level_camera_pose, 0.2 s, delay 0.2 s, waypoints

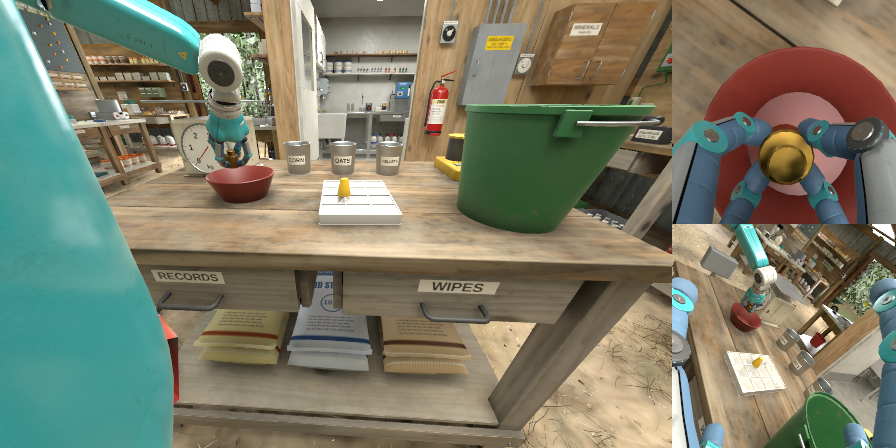R 333 -182 78, -77 7 64, 64 9 76, 126, tips 0 -73 123, 72 0 123, 0 72 123, -72 0 123. L -262 126 572, -28 86 42, 25 -36 90, 26, tips 0 21 123, 19 0 123, 0 -18 122, -20 0 122. Camera 226, 0 48 88, 100 0 0
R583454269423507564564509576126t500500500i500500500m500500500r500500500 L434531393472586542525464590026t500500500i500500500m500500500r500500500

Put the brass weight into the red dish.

R583455269 L431544397472586542525464590011t500485493i481498491m500519490r520498490
